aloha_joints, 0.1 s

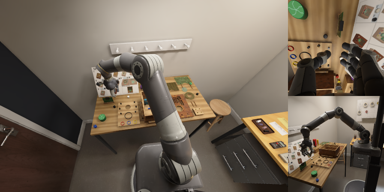R joints -17 46 25 78 -43 68 25, 626 356 152, 8 0 -100, 99 8 8, 32, tips 0 -28 176, 30 26 178, 0 27 178, -30 26 178. Torso joints 858. Base. Head -5 50. Camera 16 150 823, 63 -6 -77, -9 -100 0
[-0.302, 0.799, 0.443, 1.364, -0.754, 1.180, 0.435, 0.21, 0.000, -0.028, 0.176, 0.030, 0.026, 0.178, 0.000, 0.027, 0.178, -0.030, 0.026, 0.178, 0.858, 0.000, 0.000, 0.000, -0.093, 0.881]

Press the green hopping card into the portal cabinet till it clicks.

[-0.342, 0.838, 0.434, 1.300, -0.764, 1.203, 0.441, 0.21, 0.000, -0.029, 0.176, 0.030, 0.027, 0.178, 0.000, 0.027, 0.178, -0.030, 0.027, 0.178, 0.858, 0.000, 0.000, 0.000, -0.094, 0.881]
